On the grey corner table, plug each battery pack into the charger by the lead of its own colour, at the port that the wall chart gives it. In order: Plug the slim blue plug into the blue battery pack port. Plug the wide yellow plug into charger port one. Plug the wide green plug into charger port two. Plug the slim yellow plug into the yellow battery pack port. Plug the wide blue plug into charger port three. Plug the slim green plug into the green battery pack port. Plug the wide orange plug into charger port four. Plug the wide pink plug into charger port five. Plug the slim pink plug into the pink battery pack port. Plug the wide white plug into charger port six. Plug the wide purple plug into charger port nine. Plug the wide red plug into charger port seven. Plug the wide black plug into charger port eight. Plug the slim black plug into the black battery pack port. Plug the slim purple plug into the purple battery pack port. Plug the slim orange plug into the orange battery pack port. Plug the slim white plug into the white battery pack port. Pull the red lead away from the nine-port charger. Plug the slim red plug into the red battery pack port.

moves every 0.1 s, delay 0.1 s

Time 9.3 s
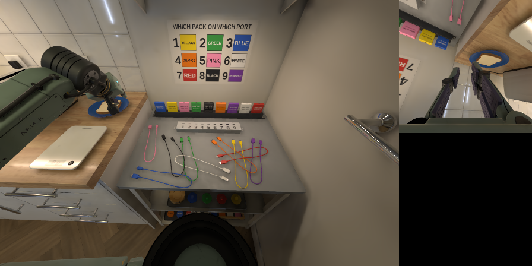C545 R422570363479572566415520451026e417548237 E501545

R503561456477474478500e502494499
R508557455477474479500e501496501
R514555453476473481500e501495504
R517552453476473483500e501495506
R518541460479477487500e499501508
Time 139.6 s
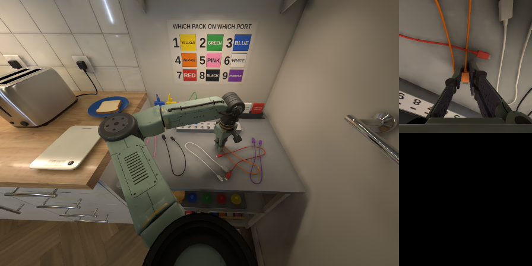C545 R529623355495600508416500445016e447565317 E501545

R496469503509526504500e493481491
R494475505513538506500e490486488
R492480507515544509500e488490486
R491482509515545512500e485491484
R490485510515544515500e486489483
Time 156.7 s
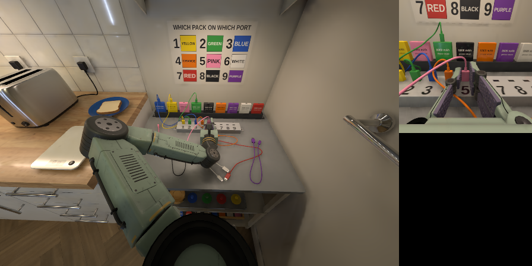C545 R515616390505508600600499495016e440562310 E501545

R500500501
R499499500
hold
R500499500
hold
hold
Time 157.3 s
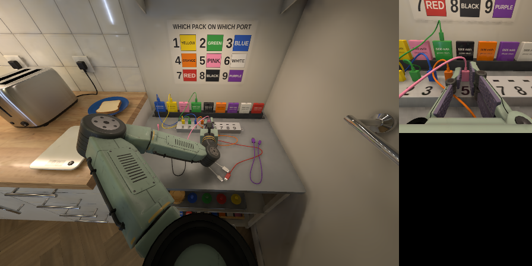C545 R515616390505510599600499495016e439560309 E501545

R500499500500500500510
R500499500500500500505
hold
hold
hold
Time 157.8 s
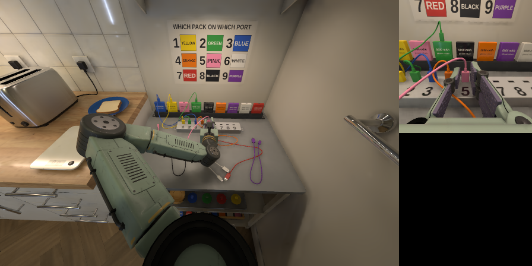C545 R515616390505510599600499495021e439560309 E501545

hold
R499500495e502496500
R499499488e498495497
R497495478e494493492
R492489472499499498497
R483477476495498490500
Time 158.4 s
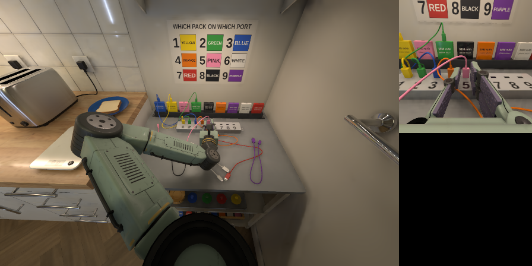C545 R514613382505511599600498495021e437556306 E501545

R475467483490496479500e462488446
R471467488486493469500e459495437
R470472490483491463500e468496438
R469478493482488461500
R468483493482485461500
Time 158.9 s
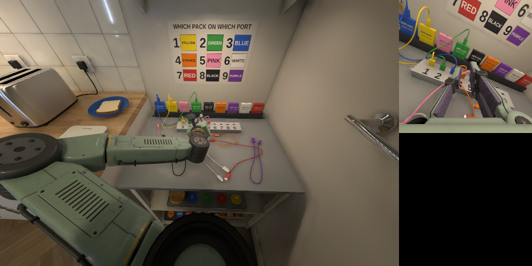C545 R499599376504534594584449515018e421551277 E501545

R465490492481482462500
R464496491481481463500
R462500492482478465500
R460502494482475465500e496502475
R461502499482473468500
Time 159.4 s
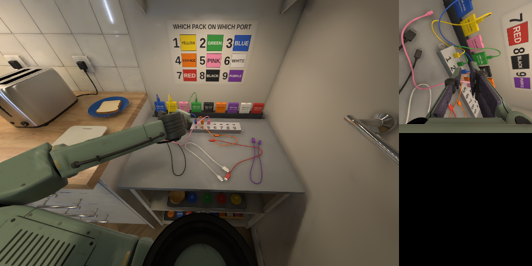C545 R481596372503561579525423558018e416551258 E501545

R461502504481472469500
R462503508481470471500
R462505511481468473500e502499514
R464508514482466476500e505496522
R465511517482464478500e506498528
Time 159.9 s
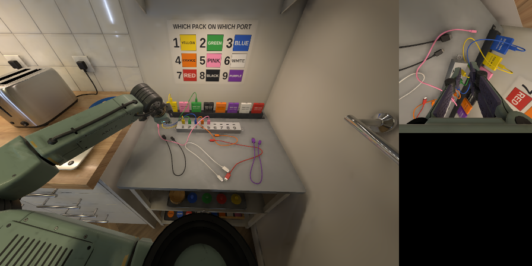C545 R461598376502582557453451573018e417552262 E501545

R467513520482463480500e509498535
R469514523482463483500e512497539
R472514526483462486500e516498545
R474515529483460488500e521499550
R479516531484460490500e526502554
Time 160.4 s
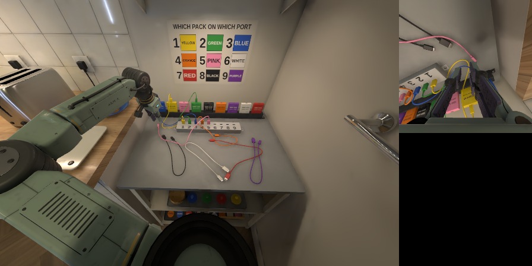C545 R445605388501596528405492531018e424552283 E501545

R483515531484460493500e532505556
R489513525486465496500e532506550
R494511517489472499500
R497508508493481500500
R499506503496489501500
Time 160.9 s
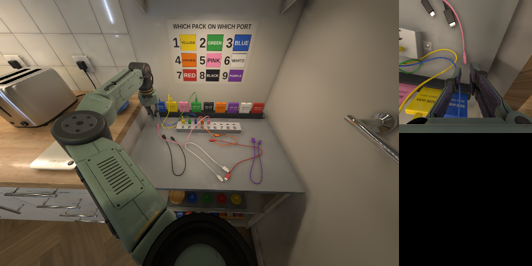C545 R440611399500600506403501477018e438555305 E501545

R500505501499495501500
R500503501
R500502500500500500500
hold
hold
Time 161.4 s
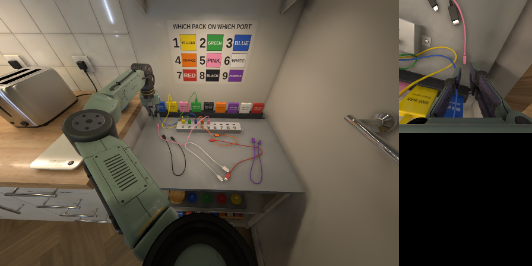C545 R440613399499600504404500472018e438555306 E501545

hold
R501507494504500501496
R503513487508501502500
R504517483510502503500
R505516484510502503500e478497468
R504515490506501501500e487499480
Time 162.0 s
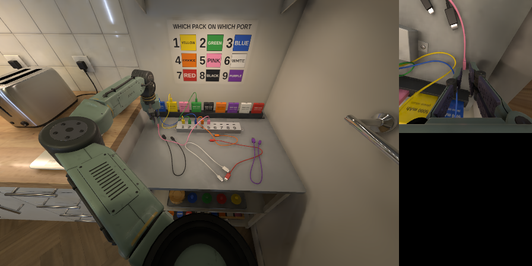C545 R442618394496599515403500474014e429555295 E501545

R501513496502500500500
R501511500
R500510500
R500506500
R499504500
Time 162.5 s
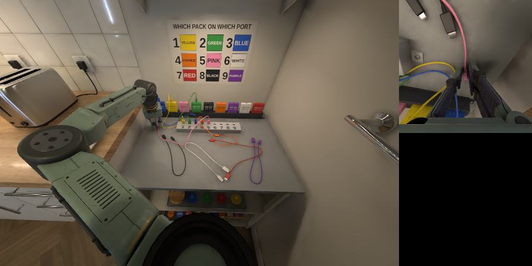C545 R442624393495598518403500474014e427557293 E501545

hold
hold
hold
R500501500500500500486
hold
hold
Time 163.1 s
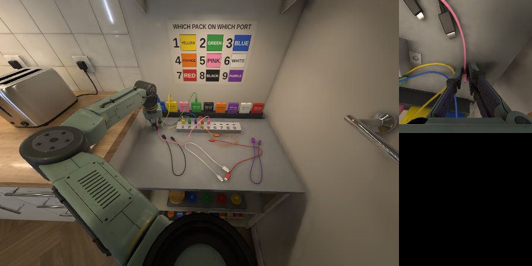C545 R442625393495598518403500474009e427557293 E501545

R500501500
hold
hold
hold
hold
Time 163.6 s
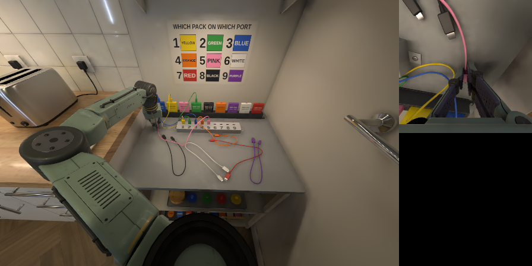C545 R442625393495598518403500474007e427557293 E501545

R500495500
R500488500
R500473500499501500500
R500461499498504500500e506483502
R502449498495513501500e511476505
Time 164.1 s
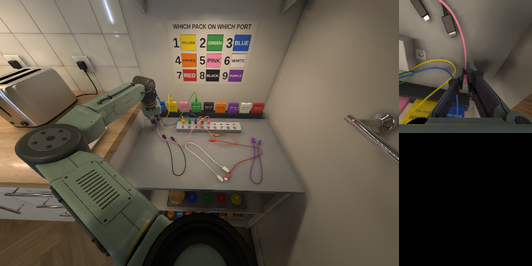C545 R442615392496598517403500476007e428553293 E501545

R503445495492522503500e515475509
R506448491489533505500e517478511
R509455487488541506500e516482511
R513461486487546506500e517484512
R516464487486548506500e519484513
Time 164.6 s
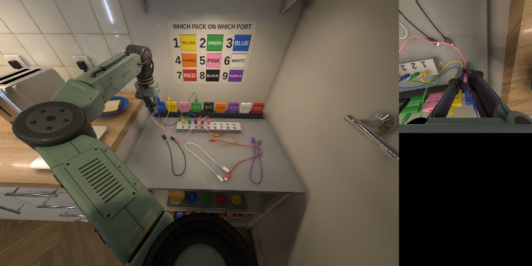C545 R446590388494600503407493535007e436542297 E501545

R518469489485548506500e521486515
R520473491486548506500e520488516
R524476494486549507500e521488514
R527480497487549507500e521488513
R531485502489548510500e520489511
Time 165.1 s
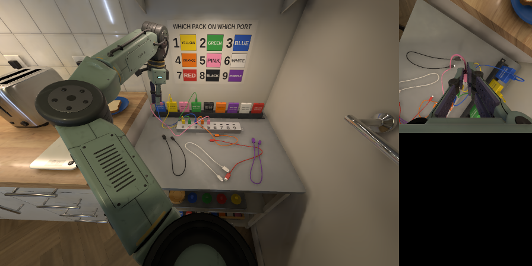C545 R455577383480598491459500591007e444537303 E501545

R535490508493546513500e519490510
R538495518499539519500e522489511
R538498527505530524500e527488513
R534501535509519530500e538491521
R527502540511508534500e549499529
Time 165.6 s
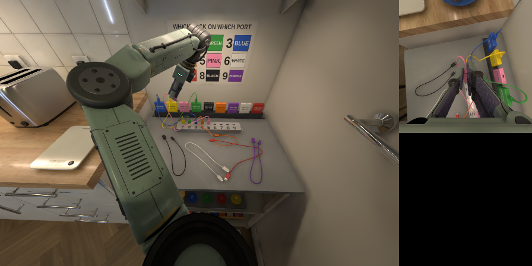C545 R475574394443582511526504597007e460530311 E501545

R520507544511500536500e560513538
R515510545510494537500e568528542
R509512542507491534500e570541540
R506512537505490530500
R502511525505490521500
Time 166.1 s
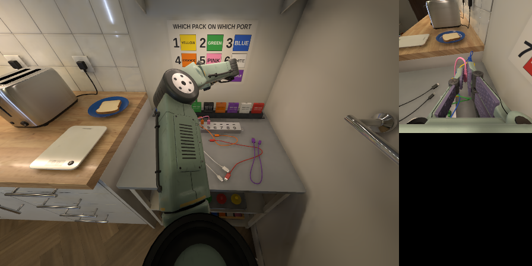C545 R482578413408538513516505599007e487540327 E501545

R501510513505492512500
R499507505504494506500
R498506501503496502500
R499504500
hold
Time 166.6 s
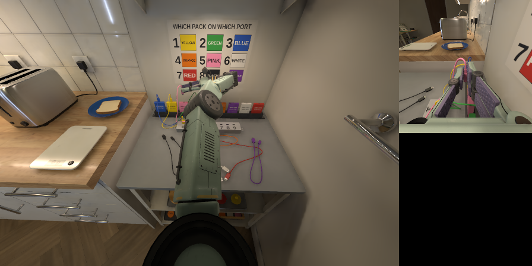C545 R482582418403523503503500600007e505558334 E501545

hold
hold
hold
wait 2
B502499500
B508499500
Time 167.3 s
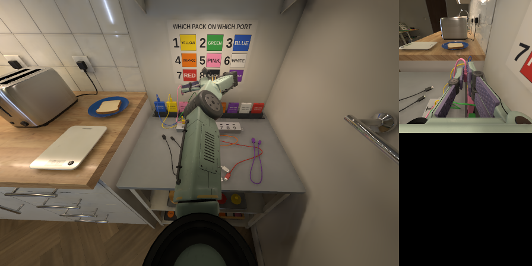C545 R482582418403523503503500600007e505558335 E501545

B512500500
B510500500
R499501500
hold
hold
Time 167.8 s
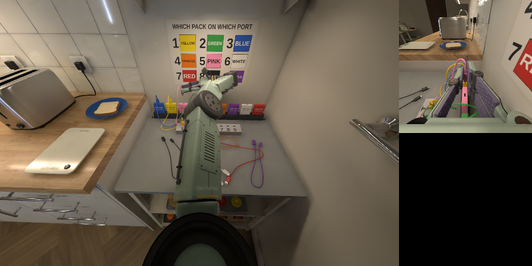C545 R482582418403523503503500600007e505558334 E501545

hold
hold
hold
R501508500
R501517500
R501521500
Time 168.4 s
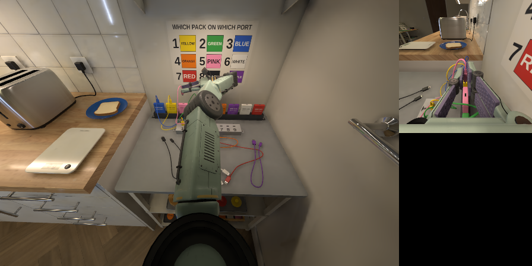C545 R482584418403523503503500600007e505559335 E501545

R500520500
R499515500
R499511500
R500506500
R501503500
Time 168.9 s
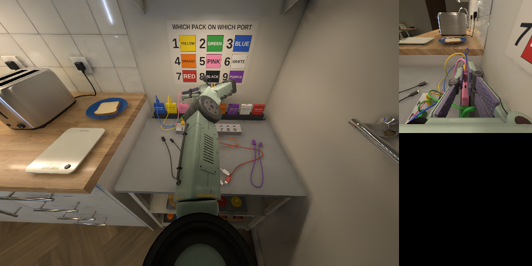C545 R482592418403523503503500600007e505563335 E501545

hold
R500500500
hold
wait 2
R499503500
R499505500
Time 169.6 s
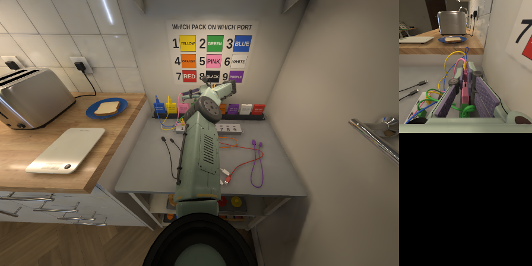C545 R482592418403523503503500600007e505563335 E501545

R499506500
R500504500501500500500
hold
R500501500
hold
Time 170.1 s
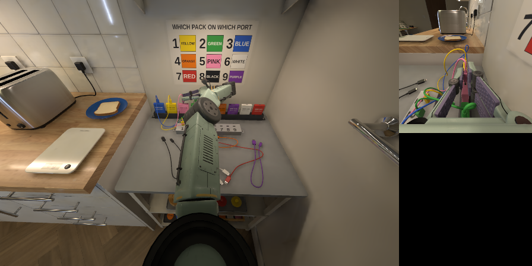C545 R482594418403523503503499600007e504564336 E501545

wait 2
R500501500
R500502500
R500503500
R501503500
R501504500
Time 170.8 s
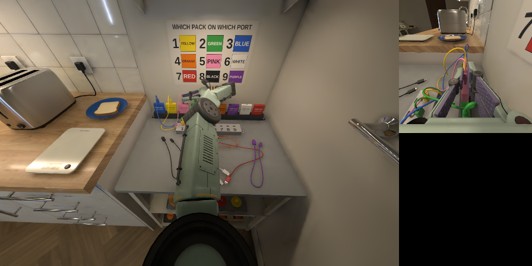C545 R482595418403523503503499600007e505565336 E501545

R500505500
hold
R500504500499500500500
hold
hold
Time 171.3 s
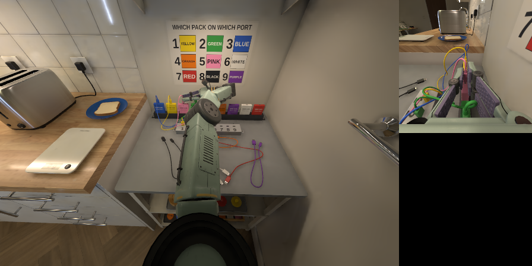C545 R482595418402522503503499600007e505565336 E501545

R500506501
R500509501
R500511500
R500512500
R500513500
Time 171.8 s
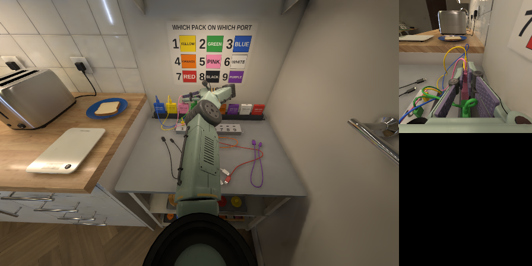C545 R482597419402521503503499600007e505567336 E501545

R500512501
hold
hold
hold
R499510501
R499506501
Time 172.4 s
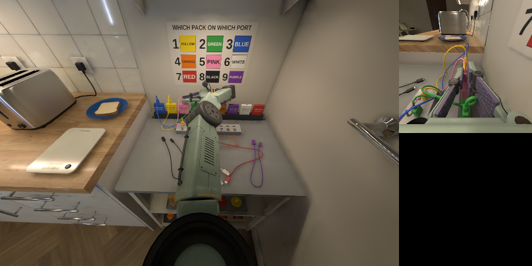C545 R482597419402520503503499600007e506567336 E501545

R499502500
R499500500
R500498500
hold
hold
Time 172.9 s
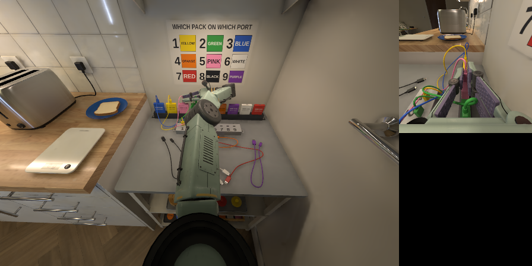C545 R482597418403522503503500600007e505566336 E501545

hold
R500500500
R500501500500500500510
R500502500500500500506
R500501500
hold
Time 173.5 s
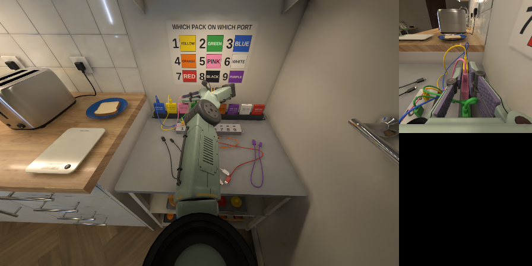C545 R482597418403522503503500600013e505566336 E501545

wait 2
R505498500500501500500
R510495500500503500500
R513491500500504500500
R511488500500503500500e501487497
R508483500500504500500e497481496
